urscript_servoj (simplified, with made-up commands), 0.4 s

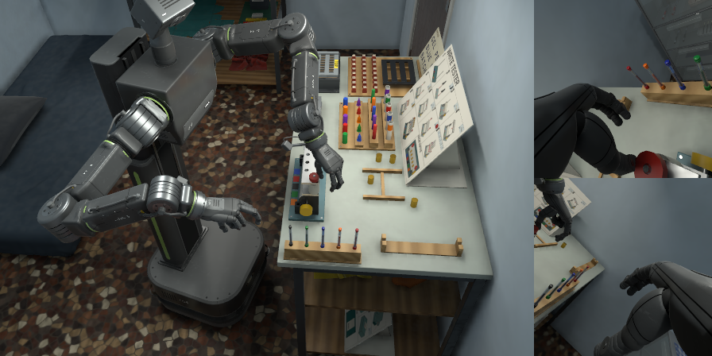R joints 133 104 -113 122 96 -54 -5, 442 -373 291, 31 14 -94, 85 40 34, 71, tips 13 -3 105, 20 81 105, 5 81 106, -8 34 56, -18 33 50. L joints 107 8 -114 87 74 -50 66, 563 -78 175, -1 1 -100, -91 41 1, 40, tips 4 -12 104, 20 -65 106, 6 -65 105, -8 -34 56, -18 -33 50. Torso joints 702. Base. Camera 831 -979 1190, -31 62 -72, 92 38 -7
right: servoj([2.3220, 1.8138, -1.9782, 2.1294, 1.6808, -0.9449, -0.0910])
right: rq_move(29)
right: set_thumb([0.013, -0.003, 0.105])
right: set_index([0.020, 0.081, 0.105])
right: set_middle([0.005, 0.081, 0.106])
right: set_ring([-0.008, 0.034, 0.056])
right: set_little([-0.018, 0.033, 0.050])
left: servoj([1.8738, 0.1445, -1.9893, 1.5259, 1.2850, -0.8732, 1.1580])
left: rq_move(127)
left: set_thumb([0.004, -0.012, 0.104])
left: set_index([0.020, -0.065, 0.106])
left: set_middle([0.006, -0.065, 0.105])
left: set_ring([-0.008, -0.034, 0.056])
left: set_little([-0.018, -0.033, 0.050])
set_torso([0.702])
set_base([0.000, 0.000, 0.0000])

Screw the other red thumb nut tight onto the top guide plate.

right: servoj([2.3240, 1.8142, -1.9741, 2.1333, 1.6800, -0.9493, -0.0864])
right: rq_move(27)
right: set_index([0.020, 0.082, 0.106])
right: set_middle([0.005, 0.082, 0.106])
right: set_little([-0.017, 0.033, 0.050])
left: servoj([1.9064, 0.1286, -1.9997, 1.6065, 1.2509, -0.8906, 1.2673])
left: rq_move(143)
left: set_thumb([0.015, -0.017, 0.104])
set_torso([0.701])
set_base([0.000, 0.000, -0.0005])
